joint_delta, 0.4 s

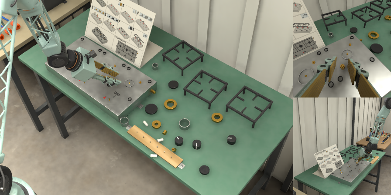R joints -27 41 129 -119 34 1, 758 178 107, 60 -25 -76, -56 -81 -17, 40. Torso joints 147. Camera 22 -810 1435, 43 46 -78, 67 -74 -6

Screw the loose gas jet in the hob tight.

R545476445729347262500
